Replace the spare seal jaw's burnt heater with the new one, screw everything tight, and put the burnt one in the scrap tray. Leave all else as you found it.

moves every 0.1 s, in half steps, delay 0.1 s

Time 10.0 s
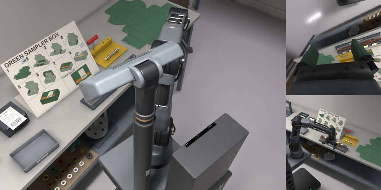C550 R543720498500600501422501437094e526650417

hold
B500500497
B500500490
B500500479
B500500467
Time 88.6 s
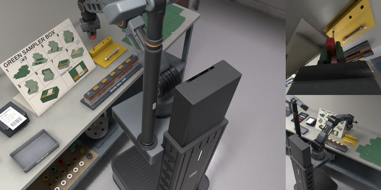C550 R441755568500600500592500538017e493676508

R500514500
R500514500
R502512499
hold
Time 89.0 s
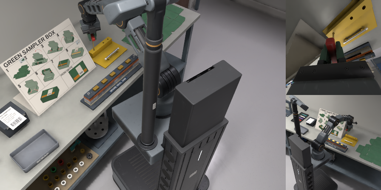C550 R441758569500600500592500538017e492677509

R500502500
hold
hold
R500514500
R500526500
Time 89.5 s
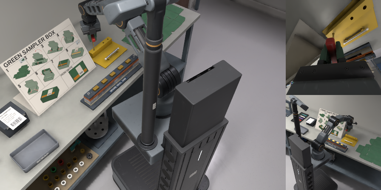C550 R441759568500600500592500538017e492677509

R500528500
R500520500
R500514500503502501500
R500510500501502502518
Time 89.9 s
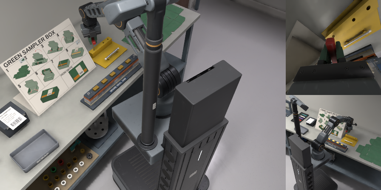C550 R441764568500600500592500538017e491679510

R502504499500500500500
hold
hold
R500500500
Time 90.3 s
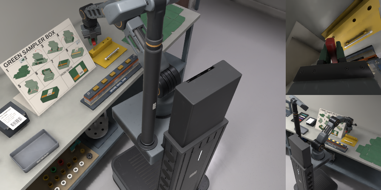C550 R441766568500600500593500537024e491679510

hold
hold
R500490500
R500476500
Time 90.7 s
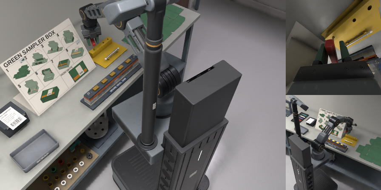C550 R441766568500600500593500537035e491679510

R500460500
R502450499500500500523
R506452493
R515466483
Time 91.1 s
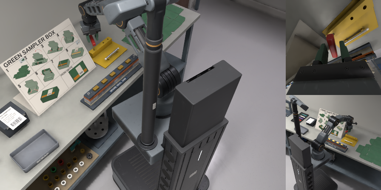C550 R441758568500600500593500538035e492676509

R533478463
R548484442500504500500
R558490424500528500500
R562498411500552500500
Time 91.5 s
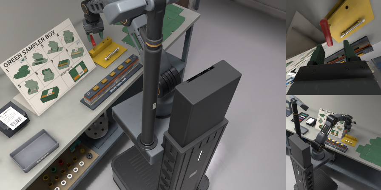C550 R446753563500600501593500537055e498667502

R560504408499562498500
R556508403499566498500
R552510402500566500500
R548514402498566501500
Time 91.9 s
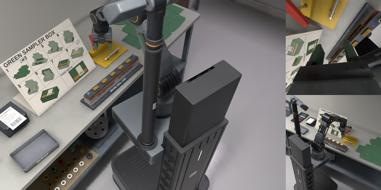C550 R460753541500600501600500495058e508656489

R540518405497562499500
R532520417499554498500
R522520436499544498500
R513520456500530500500
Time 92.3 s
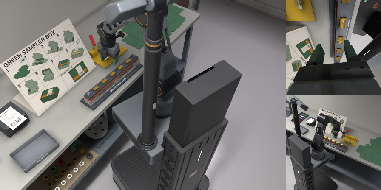C550 R469757521500600501587501452058e516651478

R506518476498518501500
R503512490498510501500
R501506497
hold
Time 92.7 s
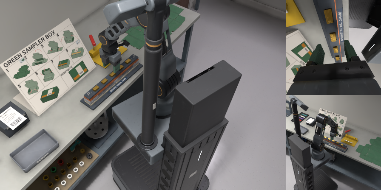C550 R471760515499600500578501438058e517650476

hold
hold
hold
R501512504
R502524506
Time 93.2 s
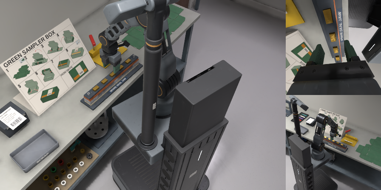C550 R470761515499600500578501438058e517651476

R502540506499500498500
R501548504
R501548502
R501540502
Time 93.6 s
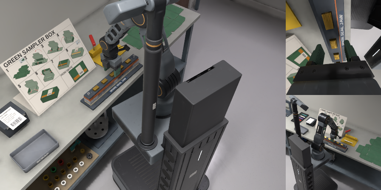C550 R471768516500600500578500438058e511653481

R500530500
R500518500
R500508500
hold
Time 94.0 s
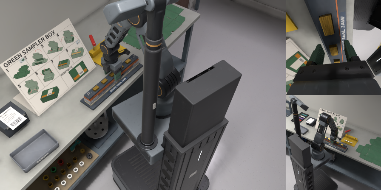C550 R471775516500600500578500438058e507655485

hold
R500500500500500500460
R500500500500500500460
R500500500500500500460
R500500500500500500460
R500500500500500500460
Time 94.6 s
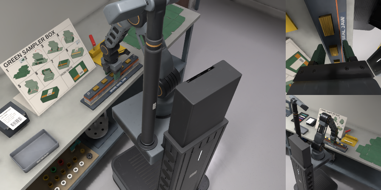C550 R471776516500600500578500438047e507655485

R500498500500500500462
hold
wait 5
R498494501
R498490501
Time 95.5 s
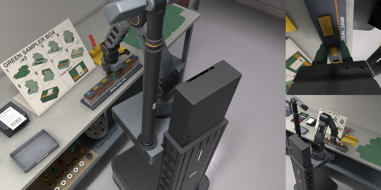C550 R471776516500600500578500438038e507655485

R498482501501502502500
R498474501
R498468501
R500464500
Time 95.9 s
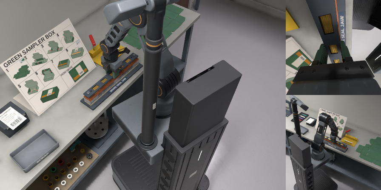C550 R471772516500600500578500438038e509654483

R501462502
R500468500
R500478500
R500486500
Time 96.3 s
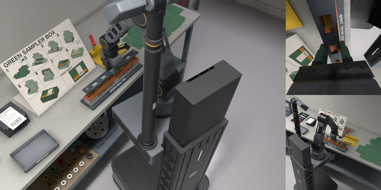C550 R471766516500600500578500437038e513652480

hold
R500494500
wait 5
R502498499
hold
